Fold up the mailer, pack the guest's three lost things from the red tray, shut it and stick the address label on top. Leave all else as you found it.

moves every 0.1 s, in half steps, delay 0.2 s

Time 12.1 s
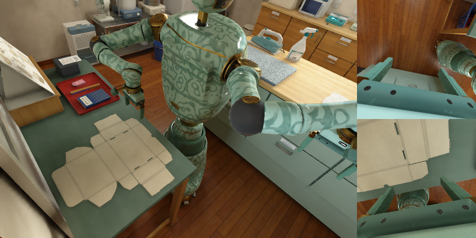C545 R468672433500600500433500574110e421620487 L625618334502600500433501574110e553578337

L512492506504496486500
L515492506504494482500e487522500
L518490506504494479500
L519486505505496478500
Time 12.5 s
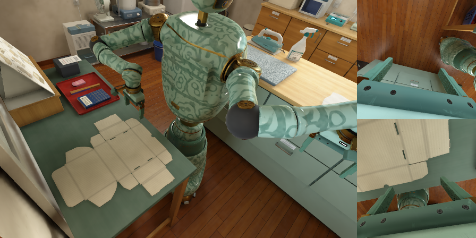C545 R468672433500600500433500574110e421620487 L627617335511599502431506572110e551582337

L521484504505496473500e487538500
L521482504505494471500e486544501
L521478504505494468500e487548503
L522474503503494465500e488552504
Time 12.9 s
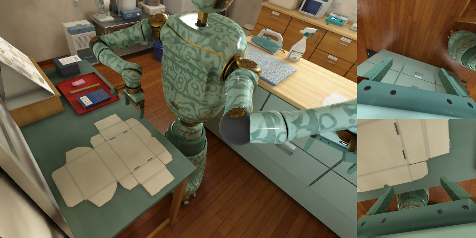C545 R468672433500600500433500574110e421620486 L631614336529596506430517570110e549590337

L521470501503496462500e489558506
L519466498503496459500e489564509
L515462493502498458500e489566511
L513458490501498453500e492572516
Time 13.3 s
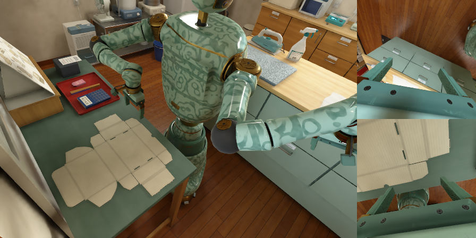C545 R468672433500600500433500574110e421620487 L635609336549586509433531568110e547599338

L509456488500500452500e495578519
L502454483499504450500e499580524
L495452478498506448500e502584529
L486452473496508447500e506584533
